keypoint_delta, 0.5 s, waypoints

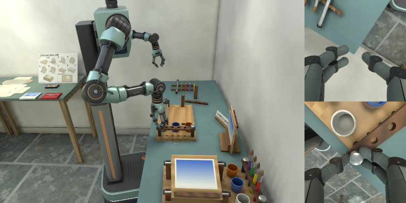R -4 665 947, 0 100 1, 72 0 -70, 16, tips 0 -17 145, 12 15 146, -12 17 146. L 26 575 1700, 14 99 5, -92 15 -36, 22, tips 0 20 146, 12 -19 147, -12 -19 146. Base. Camera 767, -3 48 88, 100 6 0

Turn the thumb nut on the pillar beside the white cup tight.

R502501499535499494468499505t500509497i500494499m500493498 L500500500504499501496500498t500500500i500500500m500500500 B500500500
